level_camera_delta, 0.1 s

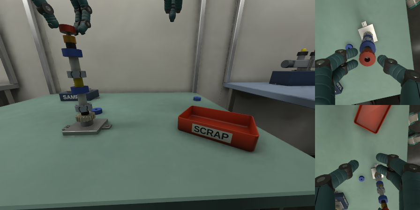R 36 -135 327, 0 100 0, -9 0 -100, 30, tips 0 -24 145, 12 23 147, -12 23 147. L -201 -95 293, 1 100 1, -35 1 -94, 34, tips 0 26 146, 12 -25 147, -12 -25 146. Base. Head -19 18. Camera 164, 0 30 95, 100 0 0

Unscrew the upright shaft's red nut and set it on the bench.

R500500500500500500501t500500500i500501500m500501500 L500500500500500500495t500495500i500504500m500504500 B500500500 E501500
